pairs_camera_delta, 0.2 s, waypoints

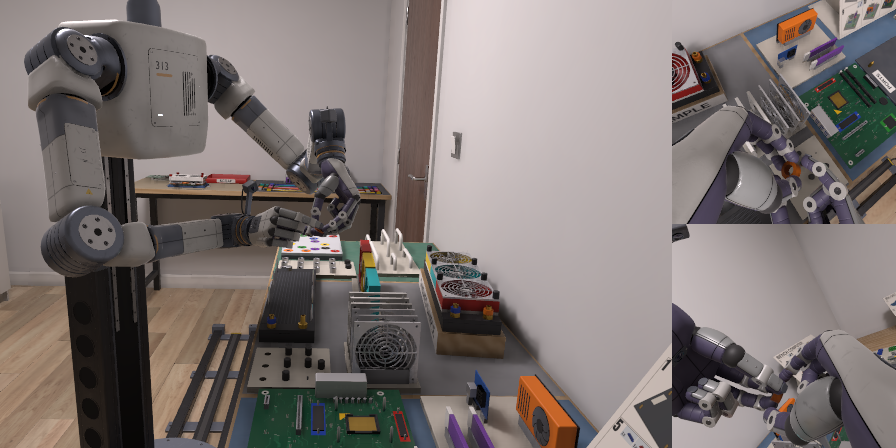R -37 9 970, 98 20 -5, 1 -29 -96, 19, tips 15 24 124, 15 70 125, 6 44 70, -10 40 61, -22 40 55. L -26 1 972, -50 83 -25, -86 -49 13, 11, tips 15 -32 124, 24 -58 126, 7 -59 125, -10 -42 57, -22 -42 52. Base. Camera 1299, 3 -97 -22

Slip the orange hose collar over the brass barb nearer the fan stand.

R: position x=-23 y=-5 z=+1 grip=-1 thumb thumb_x=+0 thumb_y=+0 thumb_z=+0 index index_x=+0 index_y=+0 index_z=+0 middle middle_x=+0 middle_y=+0 middle_z=+4 ring ring_x=+0 ring_y=+0 ring_z=+2 little little_x=+1 little_y=-1 little_z=+3 | L: position x=+0 y=+0 z=+0 grip=-11 thumb thumb_x=+1 thumb_y=-11 thumb_z=-3 index index_x=-1 index_y=+7 index_z=-2 middle middle_x=+0 middle_y=+5 middle_z=-2 ring ring_x=+0 ring_y=+0 ring_z=+0 little little_x=+1 little_y=+1 little_z=+1 | base forward=+0 left=+0 turn_left=+0.0
